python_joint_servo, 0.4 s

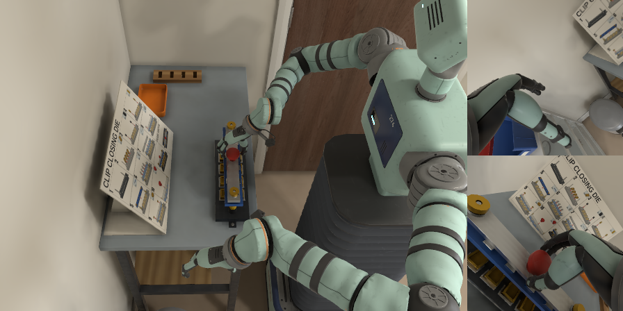R joints 34 43 -51 118 49 -97 92, 427 -140 149, 0 -1 -100, 100 7 0, 49, tips 13 9 105, 20 70 105, 5 70 106. L joints 86 86 -90 112 83 -58 73, 498 321 323, 0 0 -100, -100 0 0, 81, tips 13 10 103, 18 -89 104, 3 -90 105. Torso joints 367. Base. Camera 504 681 1195, -6 -61 -79, -100 3 5
right.servo_j([0.588, 0.751, -0.897, 2.062, 0.853, -1.695, 1.614])
right.gripper.move(0.049)
right.move_thumb(0.013, 0.009, 0.105)
right.move_index(0.020, 0.070, 0.105)
right.move_middle(0.005, 0.070, 0.106)
left.servo_j([1.509, 1.505, -1.578, 1.962, 1.450, -1.013, 1.271])
left.gripper.move(0.081)
left.move_thumb(0.013, 0.010, 0.103)
left.move_index(0.018, -0.089, 0.104)
left.move_middle(0.003, -0.090, 0.105)
torso.move(0.367)
base.move(0.000, 0.000, 0.000)

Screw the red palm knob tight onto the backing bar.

right.servo_j([0.741, 0.982, -1.027, 1.936, 1.244, -0.963, 0.456])
right.gripper.move(0.050)
right.move_thumb(0.013, 0.008, 0.105)
right.move_middle(0.005, 0.071, 0.106)
left.servo_j([1.509, 1.504, -1.578, 1.961, 1.450, -1.013, 1.271])
